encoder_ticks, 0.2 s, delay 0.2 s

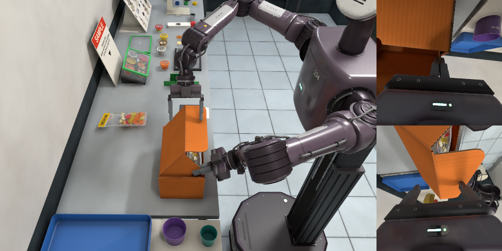R joints 104 38 -109 94 -47 29 67, 530 -40 289, -2 58 -82, -100 0 3, 100. L joints 96 27 -144 121 -7 -80 145, 492 115 164, 89 1 -46, -2 100 -2, 2. Torso joints 818. Base. Camera 540 783 1078, -2 -70 -71, -100 1 2
3236,2484,806,3117,1509,2382,2807,100,3138,2355,413,3423,1966,1143,3695,2,818,0,0,2048

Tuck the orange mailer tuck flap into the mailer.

3200,2465,770,3091,1557,2361,2787,60,3135,2363,421,3424,1962,1150,3689,0,818,0,0,2048
